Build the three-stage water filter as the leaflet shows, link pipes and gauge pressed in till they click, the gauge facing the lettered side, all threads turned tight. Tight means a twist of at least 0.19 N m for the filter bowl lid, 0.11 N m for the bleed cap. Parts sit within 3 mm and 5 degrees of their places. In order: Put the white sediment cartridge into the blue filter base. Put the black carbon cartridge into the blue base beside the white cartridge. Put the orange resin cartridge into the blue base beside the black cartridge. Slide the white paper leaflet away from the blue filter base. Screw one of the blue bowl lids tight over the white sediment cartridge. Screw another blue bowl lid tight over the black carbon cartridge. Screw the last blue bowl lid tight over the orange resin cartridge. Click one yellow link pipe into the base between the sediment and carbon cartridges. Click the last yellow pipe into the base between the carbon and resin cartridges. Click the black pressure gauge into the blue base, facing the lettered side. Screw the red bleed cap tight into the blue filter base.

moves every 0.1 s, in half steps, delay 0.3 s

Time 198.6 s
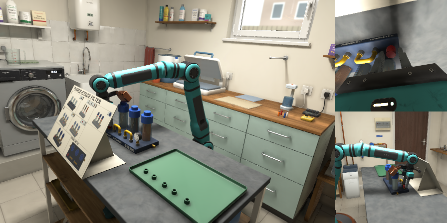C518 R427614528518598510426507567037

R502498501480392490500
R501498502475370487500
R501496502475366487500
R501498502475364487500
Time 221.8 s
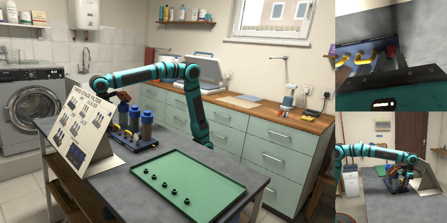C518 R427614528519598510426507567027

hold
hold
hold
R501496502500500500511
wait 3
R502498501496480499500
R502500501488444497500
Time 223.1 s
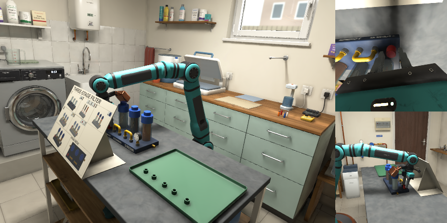C518 R427614528519598510416510553038

R501498502475364487500
R501496502474364489500
R501496502474366489500
R501496502474366489500
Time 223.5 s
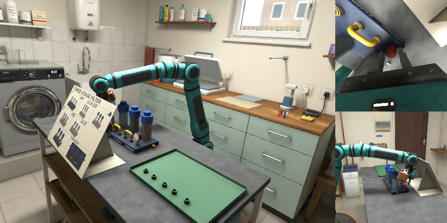C518 R427615528519598510404521479038

R501496502475366487500
R501498502475366487500
R501498502476376487500
R502498501483414493500
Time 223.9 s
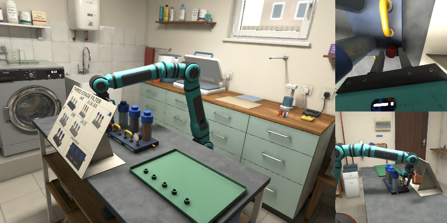C518 R427614528518598510451518415038

R502496501490456497500
hold
hold
hold
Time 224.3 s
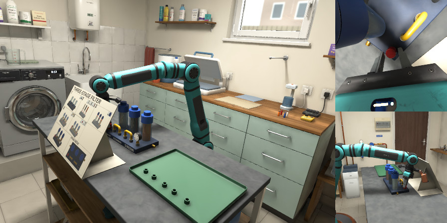C518 R427615528518598510516508402038

R501498502500502500481
hold
hold
hold
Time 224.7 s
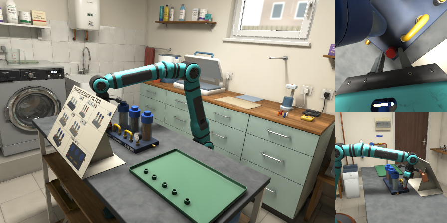C518 R427614528518598510518507402038

R501498502502510501500
R501498502509546505500
R501498502516588509490
R501498502524618513500
R501498502527630514500
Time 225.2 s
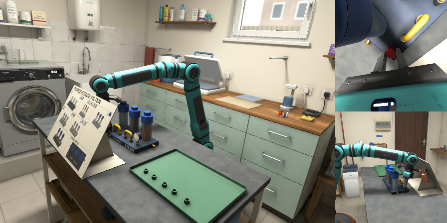C518 R427615528518598510516507402027

R501498502530632512500
R501498502528632510500
R502498501528630510500
R502500501527628509500
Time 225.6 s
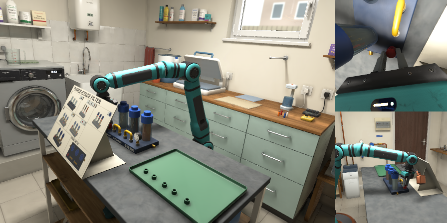C518 R427614528518598508458515410027

R502500501525616509500
R502500501521606508500
R501500502519598507500
R501500504517590507500
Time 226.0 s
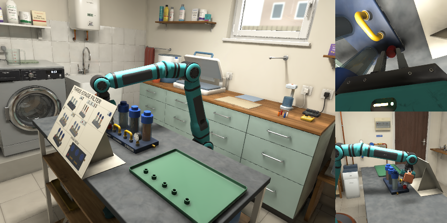C518 R427614528517598509407519468027

R503500505513572506500
R503500505510552503500
R501500502508538502500
R501500504508534500500
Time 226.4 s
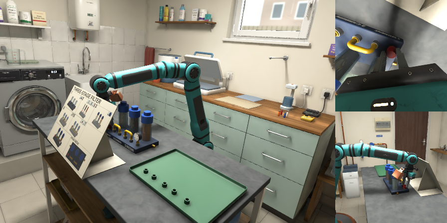C518 R427614527517598509405514528028

R501500502508532502500
R501500502506530502500
R501500502504522501500
hold
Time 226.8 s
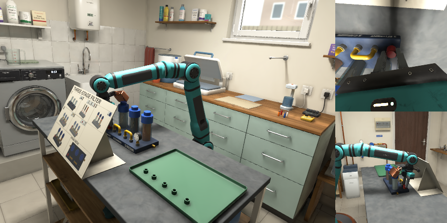C518 R427614528518598510415510552027

hold
hold
R503500505500500500511
hold
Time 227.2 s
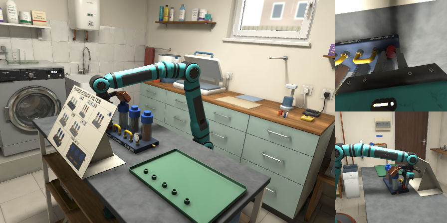C518 R427614528518598510423507564027

hold
R501496502
hold
hold
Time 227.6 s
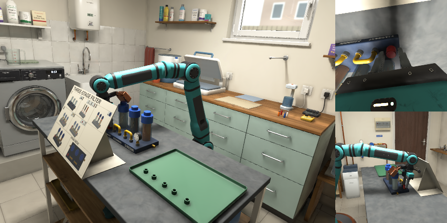C518 R427615528518598510423507564037

hold
R502484501
R504470501
R505442503498498501500
R508418508495496505500
R506392508491490510500
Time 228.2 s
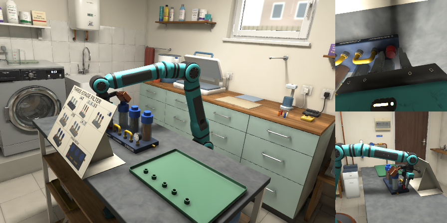C518 R427614528518598510423507564037

R501378502490488514500
R487370488490484514500
R474372474493486512500
R465382468494488509500
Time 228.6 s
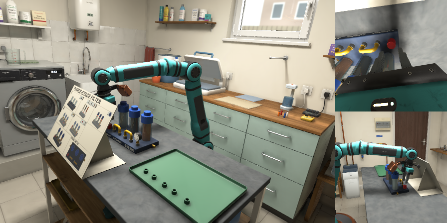C518 R428603528515598508422507562037

R468396471496490507500
R479418480
R489444489
R495470495
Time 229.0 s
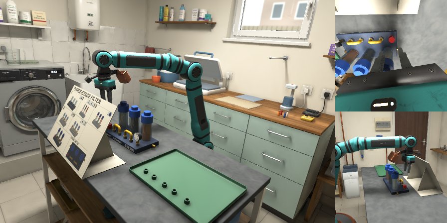C518 R424581525508600504416504555037

R498486499
hold
hold
hold
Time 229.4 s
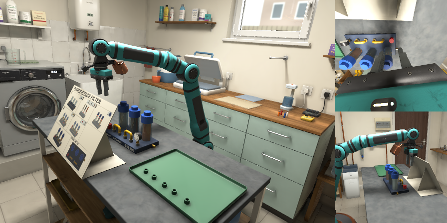C518 R421570522506600504415503553037

hold
hold
hold
hold
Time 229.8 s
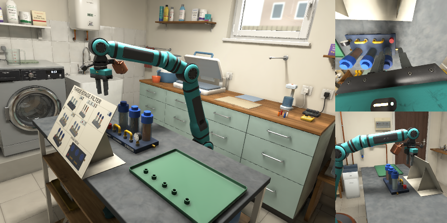C518 R421570522506600503415503553037

hold
hold
hold
hold
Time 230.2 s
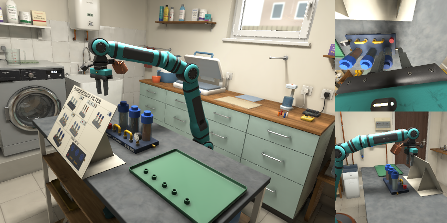C518 R421570522506600503415503553037

done
